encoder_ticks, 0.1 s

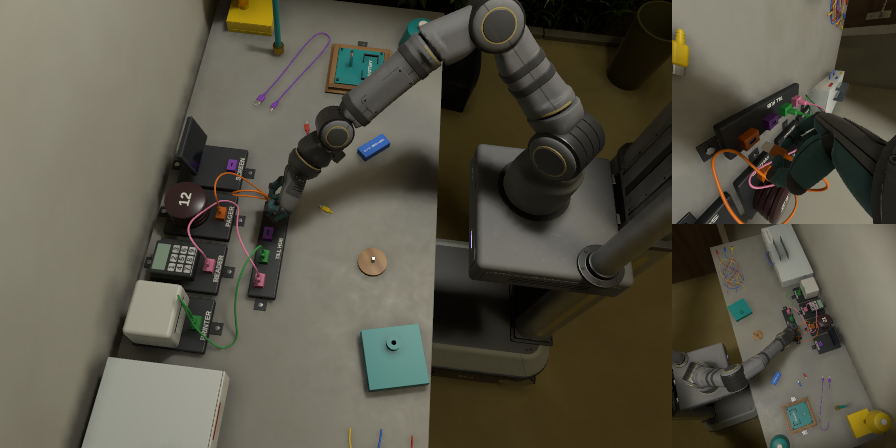R joints 38 47 54 101 -13 10 -106, 595 110 71, 70 -12 -70, -2 98 -19, 5, tips 16 27 91, 15 50 92, 5 38 52. Torso joints 542. Base. Camera 437 622 1047, 2 -44 -90, -99 -12 4
2480,2586,2661,3202,1904,2165,841,5,16,27,91,15,50,92,5,38,52,542,0,0,2048

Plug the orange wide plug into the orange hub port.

2480,2586,2660,3202,1904,2165,841,0,16,35,87,17,41,86,5,38,52,542,0,0,2048
